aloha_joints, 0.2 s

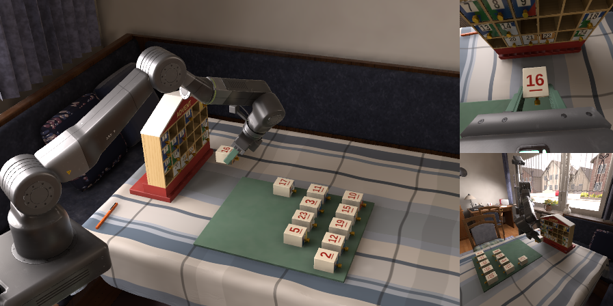R joints 10 71 39 30 90 -126, 696 -57 125, -20 55 -81, 94 34 0, 45. Torso joints 499. Base. Camera -463 -1225 1134, 60 61 -52, 69 -72 -5
[0.176, 1.241, 0.683, 0.525, 1.563, -2.196, 0.40, 0.499, 0.000, 0.000, 0.000]

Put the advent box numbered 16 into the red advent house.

[0.107, 1.239, 0.681, 0.552, 1.529, -2.136, 0.37, 0.499, 0.000, 0.000, 0.000]
